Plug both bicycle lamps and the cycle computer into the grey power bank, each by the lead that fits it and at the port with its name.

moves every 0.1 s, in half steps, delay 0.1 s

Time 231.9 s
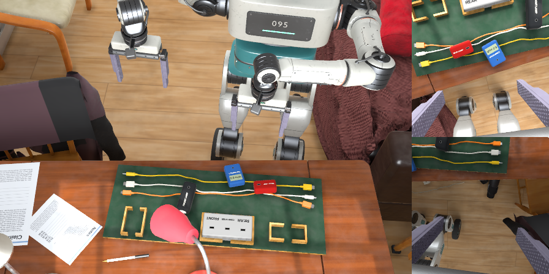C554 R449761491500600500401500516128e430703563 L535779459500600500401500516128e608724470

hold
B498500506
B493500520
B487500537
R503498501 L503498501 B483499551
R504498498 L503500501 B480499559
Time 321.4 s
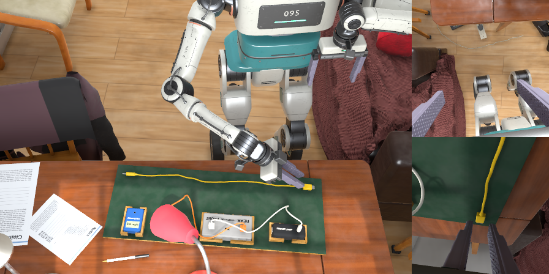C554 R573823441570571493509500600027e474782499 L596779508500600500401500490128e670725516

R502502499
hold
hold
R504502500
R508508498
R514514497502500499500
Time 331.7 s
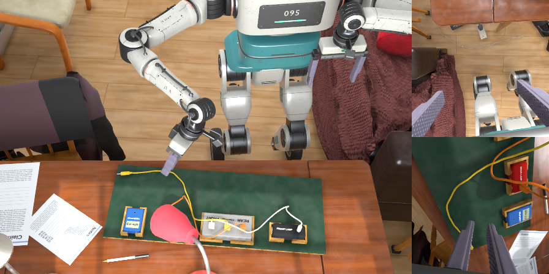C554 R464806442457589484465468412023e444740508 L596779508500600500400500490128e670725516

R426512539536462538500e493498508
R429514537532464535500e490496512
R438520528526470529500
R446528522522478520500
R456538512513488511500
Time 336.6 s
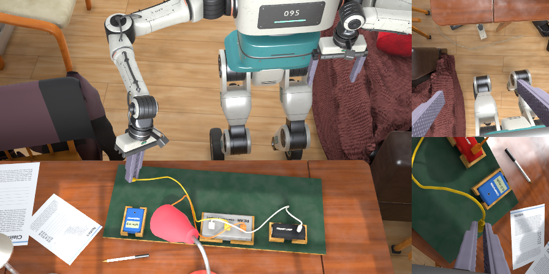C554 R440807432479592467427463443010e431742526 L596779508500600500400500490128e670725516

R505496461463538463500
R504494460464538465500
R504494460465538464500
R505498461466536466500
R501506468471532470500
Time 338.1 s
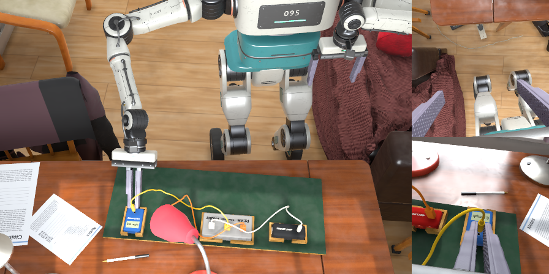C554 R441819415495570428400500507010e428748533 L596779508500600500400500490128e670725516

hold
hold
hold
R501504502
R501508502501500502500
R500510500
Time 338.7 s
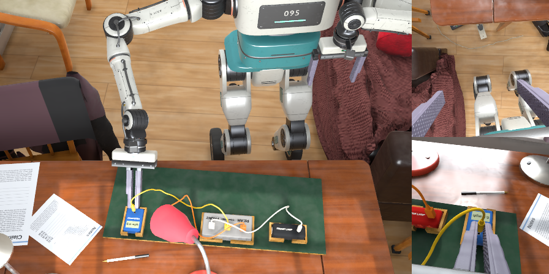C554 R441820415495570429400500507010e428748532 L596779508500600500400500490128e670725516

R500510500
R500514500
R501516502
R501516502502500499500
R499520503
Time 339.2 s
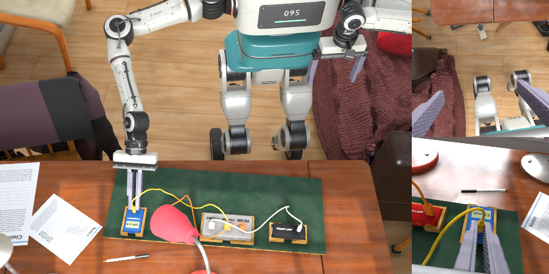C554 R441822415494569428400500507010e428749532 L596779508500600500400500490128e670725516

R500524504504500500500
R500526504504500500500
R501530506506500499500
R501536506509500500500
R500540509511500499500
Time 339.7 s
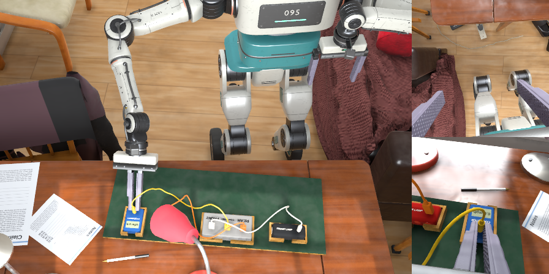C554 R441823415494569428400500507010e429749531 L596779508500600500400500490128e670725516

R500542509
R500538509
R500536509
R502528508509500500500
R501518506507500501500
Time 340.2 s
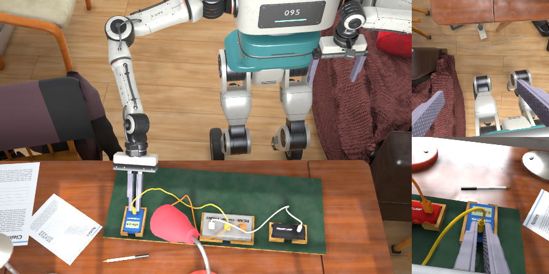C554 R441824415495570428400500507010e429749531 L596779508500600500401500490128e670725516

R500510504504500500500
R501502502
R501498502503500501500
R500494500500500500500
hold
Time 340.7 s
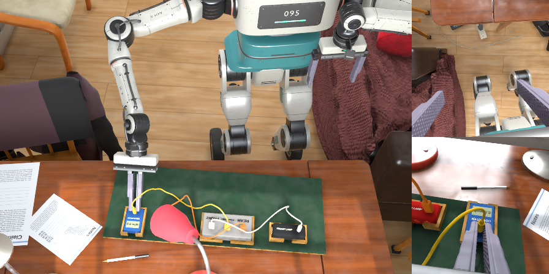C554 R442824415494570429400500508010e429749531 L596779508500600500401500490128e670725516

hold
hold
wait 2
R500502500
R500504500500500500510
hold
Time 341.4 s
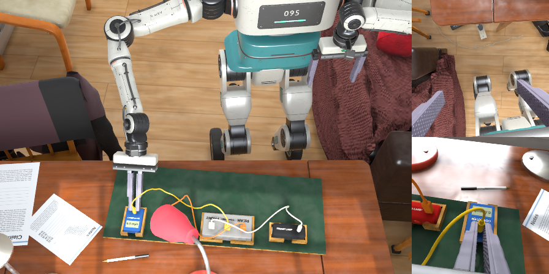C554 R441824415495570429400500508010e429749531 L596779508500600500400500490128e670725516

hold
hold
hold
hold
hold
R501494506
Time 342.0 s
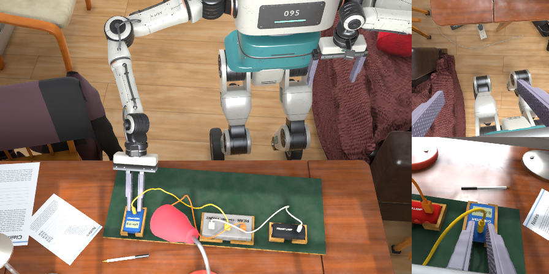C554 R442824415495570429400500507020e429749531 L596779508500600500400500490128e670725516

R500484513
R500468522500500500503
R504456529500500500526
R503444537
R503432541500500500540
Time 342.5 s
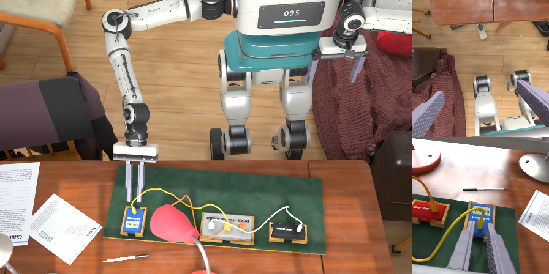C554 R442816421494570429400500508020e427747537 L596779508500600500400500490128e670725516

R503422541500500500540
R503418537500500500526
R503424532
R502434526
R502450517
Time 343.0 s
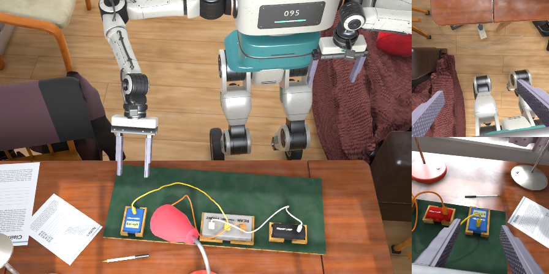C554 R443795431494570429400500508069e423743550 L596779508500600500401500490128e670725516

R503468510
R500486504
hold
R500500500
hold
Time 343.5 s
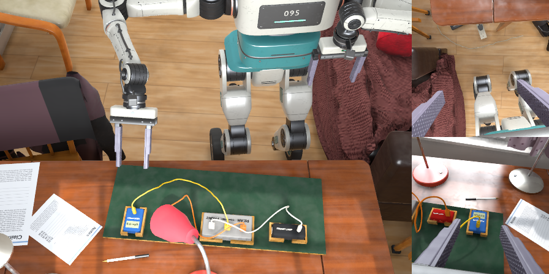C554 R443789433494570429400500508069e423742553 L596779508500600500400500490128e670725516

hold
hold
hold
hold
hold
hold
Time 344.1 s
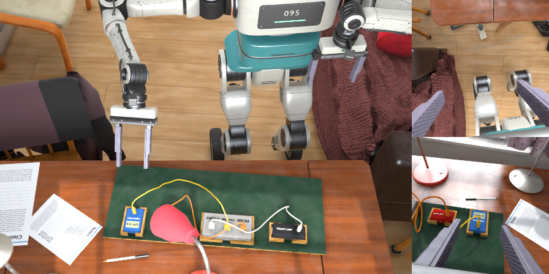C554 R443789433494570429400500508069e423742553 L596779508500600500400500490128e670725516

hold
hold
hold
hold
hold
